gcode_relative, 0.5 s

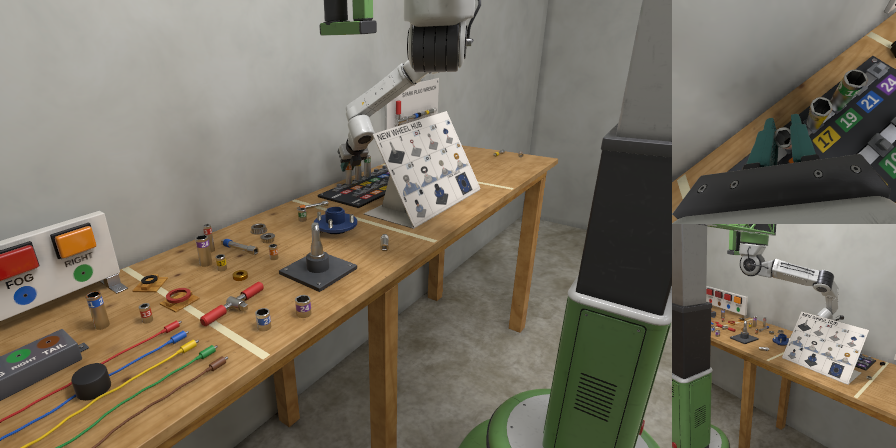R 858 -358 83, 58 -38 -72, -55 -84 0, 22. Base. Camera -151 941 567, 59 -71 -40, -78 -62 -5

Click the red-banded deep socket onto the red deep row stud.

G91 G1 X0.0 Y0.1 Z3.0 A0.0 B0.0 C0.0 S36.8
